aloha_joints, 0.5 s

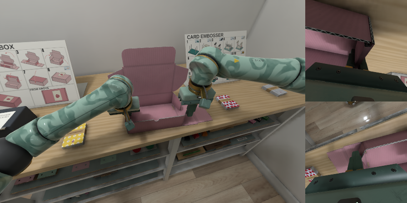R joints 113 58 -92 118 -122 110 -147, 485 -255 63, 1 0 -100, 15 99 0, 0. L joints 85 10 -70 97 88 -123 -70, 582 -9 31, 42 -5 -90, 11 99 0, 9. Torso joints 171. Base. Head -16 42. Camera 226 -23 409, 71 -20 -67, -28 -96 0
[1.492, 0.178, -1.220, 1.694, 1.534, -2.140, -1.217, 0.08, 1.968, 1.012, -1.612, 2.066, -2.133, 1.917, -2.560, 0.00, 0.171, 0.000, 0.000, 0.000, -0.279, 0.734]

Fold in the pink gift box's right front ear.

[1.489, 0.181, -1.214, 1.696, 1.538, -2.131, -1.238, 0.04, 1.946, 0.829, -1.589, 2.022, -2.142, 1.917, -2.419, 0.00, 0.171, 0.000, 0.000, 0.000, -0.277, 0.734]
